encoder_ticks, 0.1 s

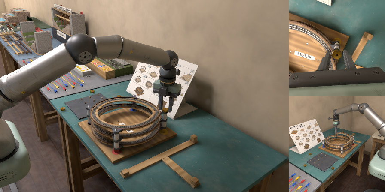R joints 22 55 20 57 -17 71 -31, 701 -153 143, 0 0 -100, 44 -90 0, 34. Torso joints 512. Base. Camera 37 -887 691, 53 72 -45, 81 -59 3
2303,2672,2278,2698,1849,2851,1700,34,512,0,0,2048

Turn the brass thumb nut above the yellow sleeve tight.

2328,2681,2335,2697,1800,2859,1411,34,512,0,0,2048
